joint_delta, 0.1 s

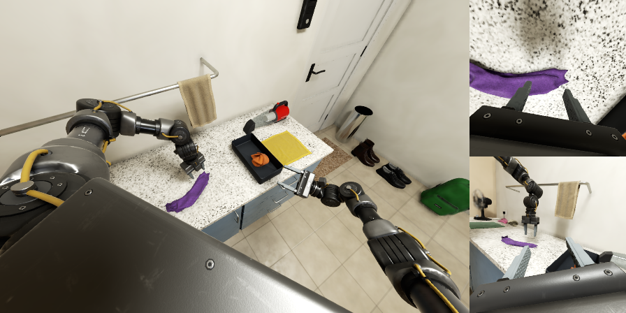R joints 41 14 -48 43 -63 48 157, 539 -10 442, 0 100 9, 93 -3 38, 70. L joints 68 56 -104 101 -57 -21 22, 436 397 342, 7 0 -100, 95 -32 7, 62. Torso joints 941. Base. Head 25 52. Camera 118 32 1043, 56 26 -79, 42 -91 0

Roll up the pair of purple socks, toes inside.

R499500501501500499500500 L497481513472487510566500 B500500500 E499500
